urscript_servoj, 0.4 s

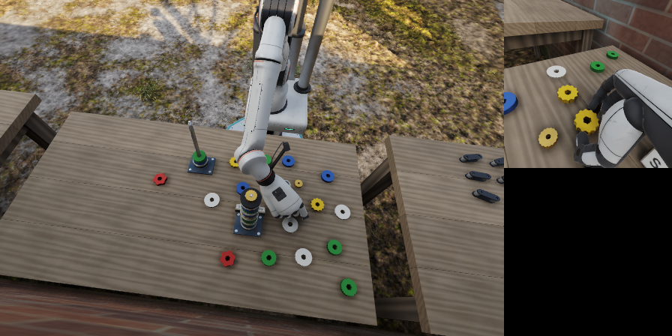R joints 6 21 115 48 56 -94, 569 135 6, -25 34 -91, 81 59 0, 33, tips 23 29 161, 22 104 163, 9 62 105, -14 58 94, -31 56 84. Torso joints 358. Base. Camera 922 -24 853, -49 -2 -87, -11 99 4
servoj([0.1002, 0.3744, 2.0010, 0.8347, 0.9691, -1.6431])
rq_move(193)
set_thumb([0.023, 0.029, 0.161])
set_index([0.022, 0.104, 0.163])
set_middle([0.009, 0.062, 0.105])
set_ring([-0.014, 0.058, 0.094])
set_little([-0.031, 0.056, 0.084])
set_torso([0.358])
set_base([0.000, 0.000, 0.0000])

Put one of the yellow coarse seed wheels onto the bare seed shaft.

servoj([0.0997, 0.3761, 2.0052, 0.8432, 0.9661, -1.6512])
rq_move(232)
set_thumb([0.023, 0.040, 0.156])
set_index([0.024, 0.093, 0.158])
set_middle([0.009, 0.061, 0.100])
set_ring([-0.014, 0.058, 0.090])
set_little([-0.030, 0.057, 0.080])
